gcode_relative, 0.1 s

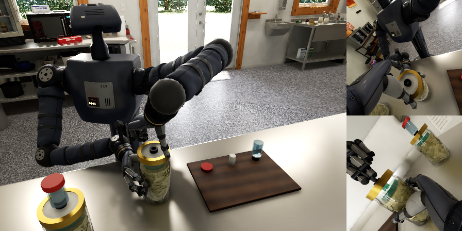R 429 285 88, 25 97 0, 97 -25 0, 96, tips 15 -12 123, 21 106 124, 4 106 125, -12 107 122, -28 103 103. L 430 293 195, -8 5 -100, 65 76 -2, 96, tips 15 12 123, 23 -106 124, 6 -106 125, -10 -40 66, -21 -39 60. Camera 937 420 568, -87 -12 -48, -13 99 -2

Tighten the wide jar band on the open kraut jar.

T2 G91 G1 X0.1 Y-0.5 Z-0.3 A-0.1 B-0.2 C11.1 S96.0
